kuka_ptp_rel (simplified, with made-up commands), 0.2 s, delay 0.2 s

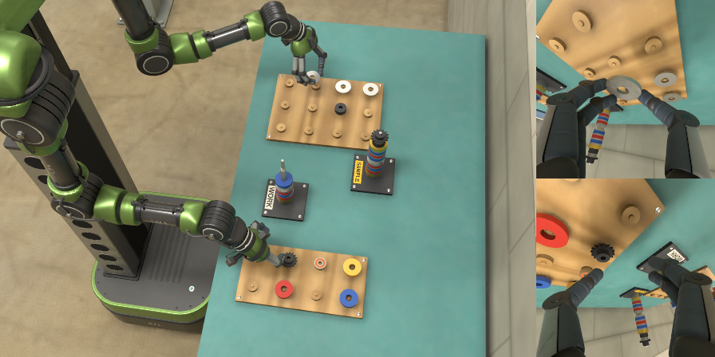R joints 3 -12 107 -7 -53 -124, 490 -194 87, 27 41 -87, -70 70 11, 62, tips 0 -40 146, 12 39 147, -12 40 146. L joints 25 -1 99 3 -56 -139, 534 353 102, 32 -36 -88, 58 80 -12, 32, tips 0 24 144, 12 -31 147, -12 -19 145. Torso joints 764. Base. Camera 672 -815 1604, -13 47 -87, 99 16 -6

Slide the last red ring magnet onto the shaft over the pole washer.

R: PTP_REL {A1 3.88, A2 3.03, A3 -4.75, A4 3.29, A5 1.99, A6 -4.79}
R: GRIP(62.8)
L: PTP_REL {A1 -6.23, A2 -1.00, A3 5.41, A4 -3.74, A5 -5.08, A6 5.59}
L: GRIP(17.2)
